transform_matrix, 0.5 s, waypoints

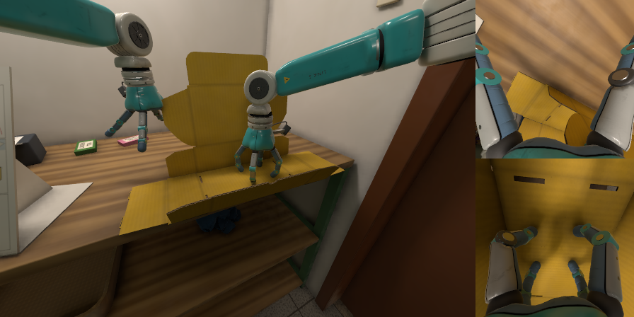R 511 -179 865, -1 1 -100, -83 56 1, 71, tips 0 -43 123, 44 0 123, 0 42 123, -44 0 123. L 604 77 957, 4 -2 -100, 100 -7 5, 126, tips 0 105 99, 104 0 100, 0 -102 102, -105 0 99. Base. Head -16 28. Camera 162 -24 1102, 85 -24 -46, -27 -96 0
right matrix: -0.556 -0.831 -0.012 0.511 -0.831 0.556 0.005 -0.179 0.002 0.013 -1.000 0.865; gripper: 0.071; thumb: 0.000 -0.043 0.123; index: 0.044 0.000 0.123; middle: 0.000 0.042 0.123; ring: -0.044 0.000 0.123
left matrix: 0.072 0.996 0.045 0.604 0.997 -0.071 -0.019 0.077 -0.016 0.046 -0.999 0.957; gripper: 0.126; thumb: 0.000 0.105 0.099; index: 0.104 0.000 0.100; middle: 0.000 -0.102 0.102; ring: -0.105 0.000 0.099
base: 0.000 0.000 0.000
head: -0.276 0.485

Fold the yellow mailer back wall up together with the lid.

right matrix: -0.515 -0.841 0.167 0.506 -0.848 0.529 0.045 -0.179 -0.127 -0.119 -0.985 0.855; gripper: 0.062; thumb: 0.000 -0.038 0.123; index: 0.031 0.000 0.123; middle: 0.000 0.037 0.123; ring: -0.037 0.000 0.124
left matrix: 0.108 0.994 -0.028 0.565 0.990 -0.110 -0.091 0.074 -0.094 -0.018 -0.995 0.953; thumb: 0.000 0.106 0.098; index: 0.105 0.000 0.098; middle: 0.000 -0.105 0.098; ring: -0.114 0.000 0.081
